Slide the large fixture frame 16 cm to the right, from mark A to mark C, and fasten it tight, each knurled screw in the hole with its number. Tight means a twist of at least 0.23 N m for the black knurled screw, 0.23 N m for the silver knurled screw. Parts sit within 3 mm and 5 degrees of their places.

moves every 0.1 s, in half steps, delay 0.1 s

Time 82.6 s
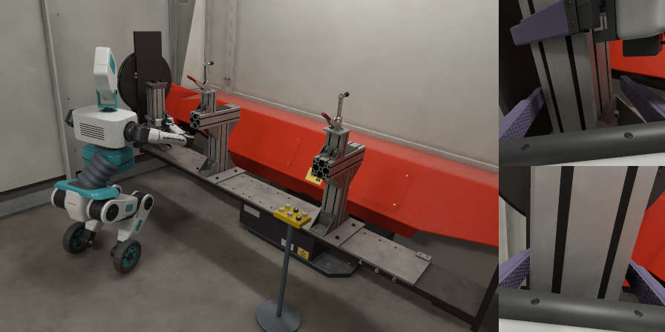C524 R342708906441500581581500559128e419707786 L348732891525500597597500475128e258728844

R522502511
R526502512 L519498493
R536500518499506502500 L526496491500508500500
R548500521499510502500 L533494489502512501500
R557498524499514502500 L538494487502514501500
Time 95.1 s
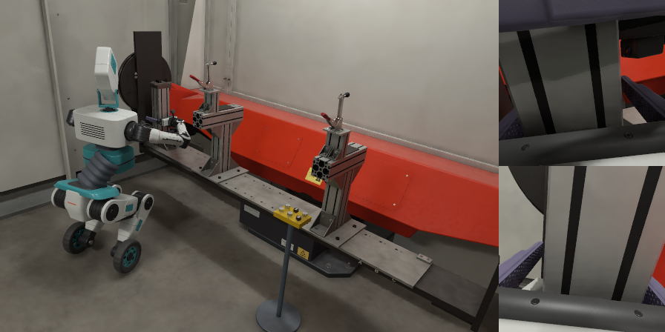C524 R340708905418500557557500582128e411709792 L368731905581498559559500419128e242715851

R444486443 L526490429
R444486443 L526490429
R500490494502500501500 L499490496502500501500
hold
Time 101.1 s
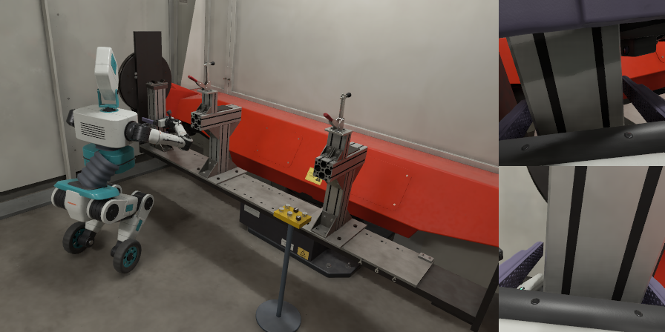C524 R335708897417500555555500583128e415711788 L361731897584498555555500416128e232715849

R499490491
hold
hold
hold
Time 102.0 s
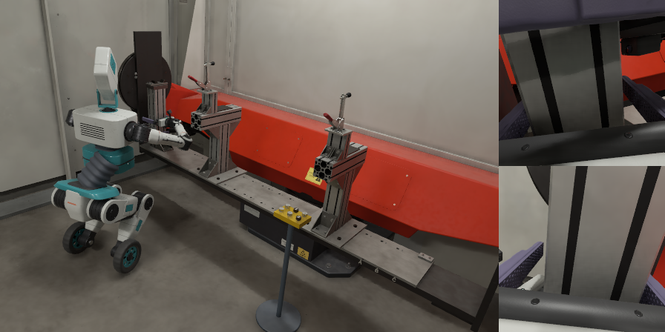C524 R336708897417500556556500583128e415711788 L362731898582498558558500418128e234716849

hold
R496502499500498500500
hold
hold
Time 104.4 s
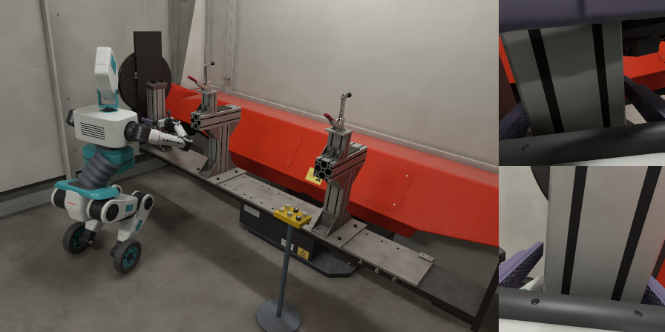C524 R334708896416500555555500584128e415712787 L361731896583498556556500417128e232715849

R451484449 L527484433
R451484449506482500500 L527484433
R451484449 L526484435
R451484449 L527486433506514502500
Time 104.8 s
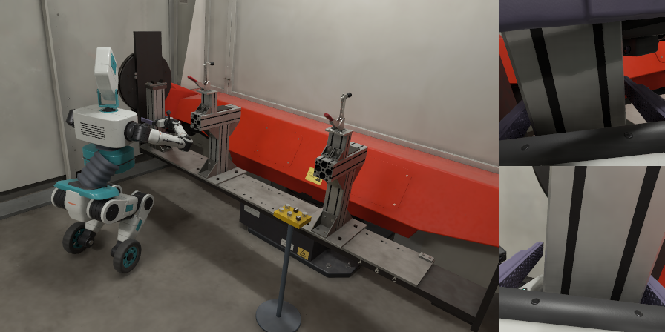C524 R334708895416499554554500584128e415712787 L360731895584498555555500416128e231715848

R450484451 L526486435
R451484449 L526486435506514500500
R451484449 L525486432506514500500
R451486449
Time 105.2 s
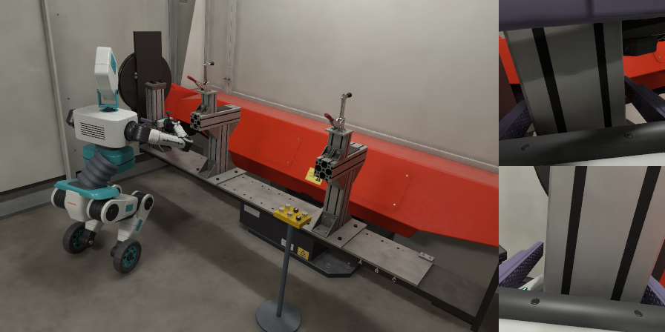C524 R333708894416499554554500584128e416712786 L360731894584498554554500416128e230715848

R451486449 L526486435506514502500
R451486449 L525486434
R451486447 L525486434506514502500
R451486447 L525486434506514502500
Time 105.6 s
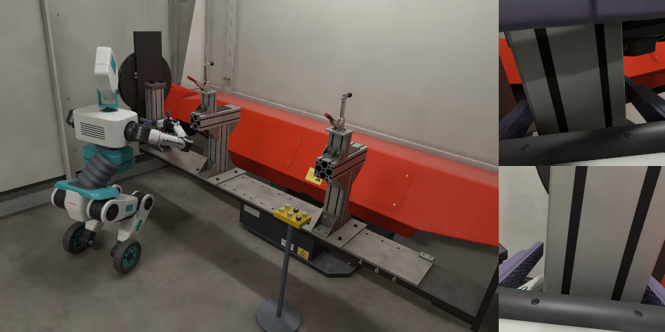C524 R333708893416499554554500584128e416713786 L359731893585498553553500415128e229715848

R451486449 L525486434506516502500
R451486449 L525486434
R451486447 L525486434506516500500
R451486447507482498500 L525486434
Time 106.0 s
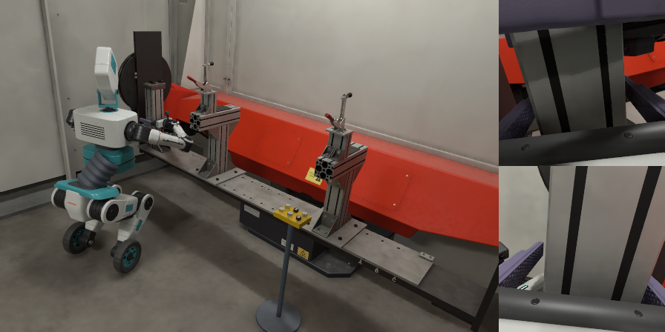C524 R332708892416499554554500584128e416713785 L358731892586498551551500414128e227715847

R451486447 L525486434
R450486447 L525486434
R450486447 L523488434506514502500
R450486447 L521488433506518502500
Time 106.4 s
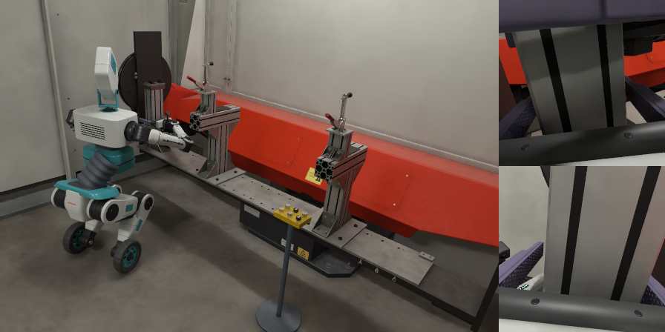C524 R331708891416499554554500584128e416713785 L357731891586498550550500414128e226715846

R451486447 L521488433506518502500
R450486445 L521488433506516502500
R450486445 L519488433506516502500
R450486445 L518488434506518502500
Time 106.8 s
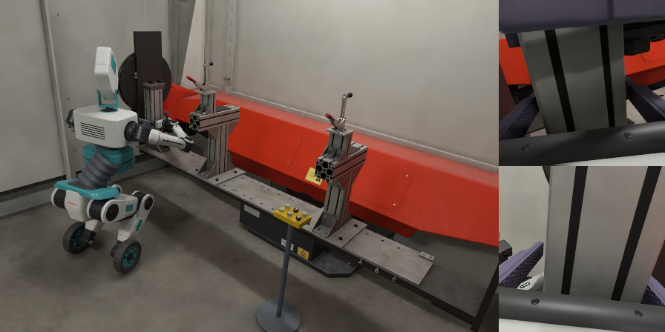C524 R331708890415499553553500585128e417713785 L356731890588498547547500412128e224715846

R450486445 L520488435
R452486445 L520488437506516500500
R452486445 L520488437
R452486445506482500500 L520488437
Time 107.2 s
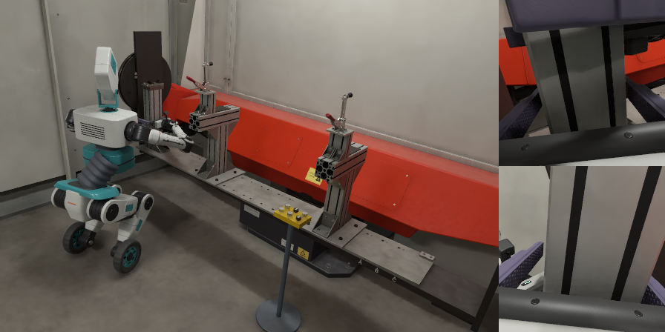C524 R330708889415499553553500585128e417713784 L354731888589498545545500410128e222715845

R453486443 L520490437506516502500
R452486445 L518490436506518502500
R452488445 L517490438506518502500
L518490441
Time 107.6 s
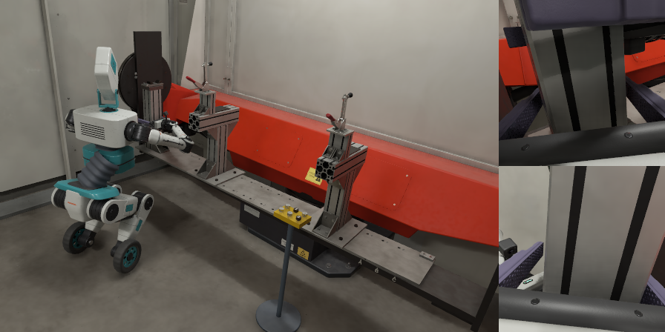C524 R329708888415499552552500585128e417713784 L353731887591498542542500409128e220715844

L520490443506514500500
R455486450
hold
hold
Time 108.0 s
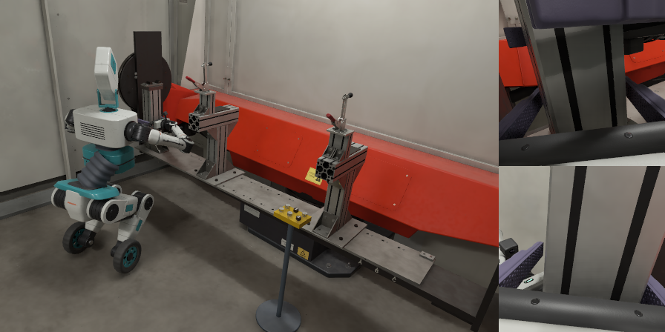C524 R329708887415499552552500585128e418714783 L352731886591498541541501409128e219716843

R477494474503492499500 L513494473502508501500
R494500494500498500500 L502496494500500500500
R501502503502504501500 L493496502502486501500
R506502506502510501500 L482498503502470501500
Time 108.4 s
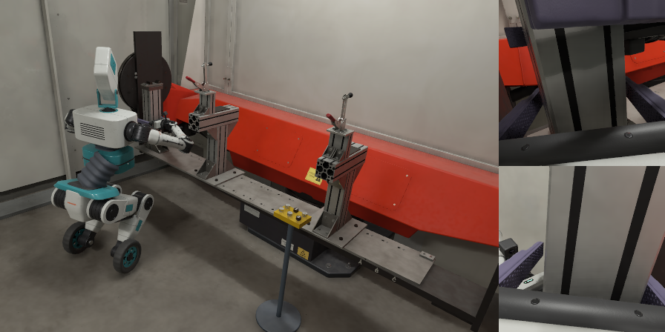C524 R329708887415499553553500585128e417714784 L352731886590498543543500410128e219716842

R513502512500516500500 L475500501500456500500
R514502517499518497500 L476502497500448500500
R516500517501520498500 L475504492500444500500
R518498516500522500500 L476504490500440500500e586562493
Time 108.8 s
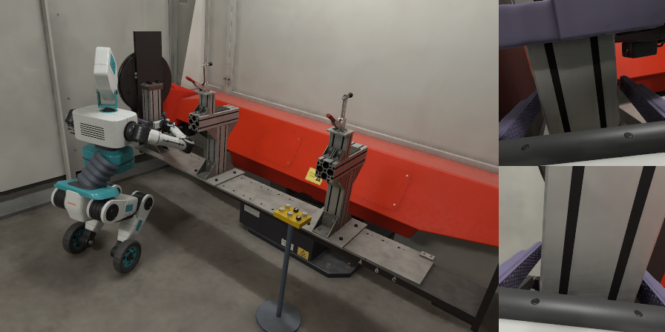C524 R331708890422499563563500578128e419713782 L348731885571498571571500429128e224719843

R519500514498522499500 L479502487500440500500e605564486
R517500514500520500500 L482502484500444500500
R515500511500516500500 L488502484500452500500
R512502508500514500500 L495502484500462500500
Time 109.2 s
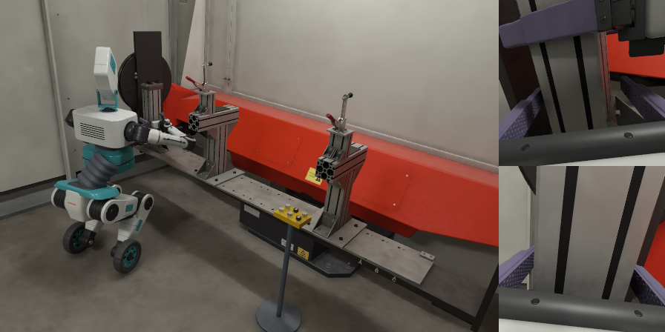C524 R335709894433499574574500567128e422710781 L343732882535498594594501465128e245732841

R507500504500508500500 L499500489501478498500
hold
hold
L499498502500500500500
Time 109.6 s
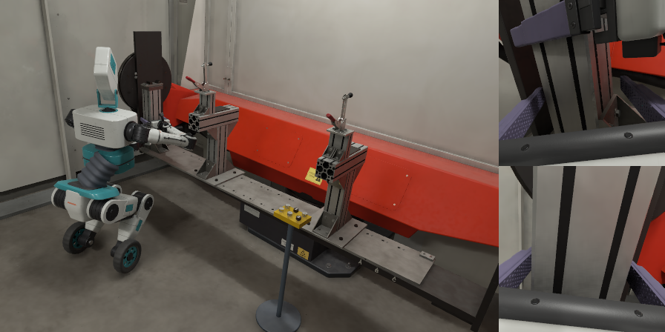C524 R336709894437500578578500563128e423707781 L343732880522498598598500478128e257737837

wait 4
L501500498
hold
hold
hold
R514498509500504500500 L511500499498502499500
